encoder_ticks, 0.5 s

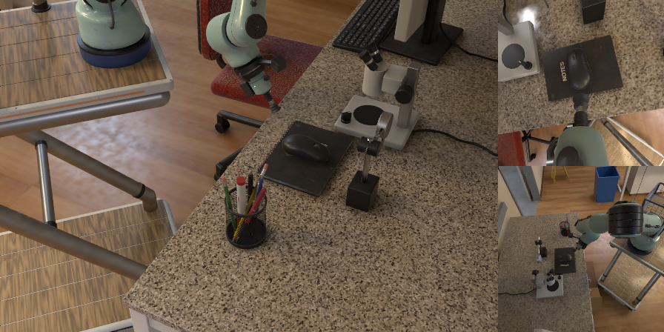R joints 4 50 -58 133 124 44 69, 560 -383 116, 40 -39 -83, -71 -71 0, 40. Camera 178 -1421 954, 22 71 -67, 95 -30 -1
2094,2615,1391,3566,3464,2548,2829,40

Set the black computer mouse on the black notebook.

done
